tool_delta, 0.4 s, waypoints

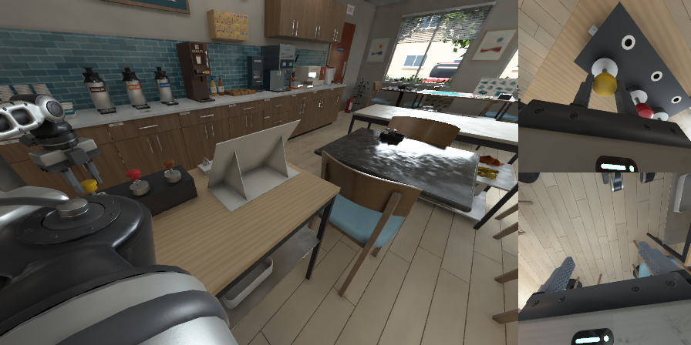R 373 34 -97, 0 100 0, -67 0 74, 110. L -492 296 402, 0 100 0, 32 0 95, 36. Base. Head 48 32. Camera 479, 0 54 84, 100 0 0

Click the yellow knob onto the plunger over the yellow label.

R500499500 L500500507500500500489 B500500500 E499500
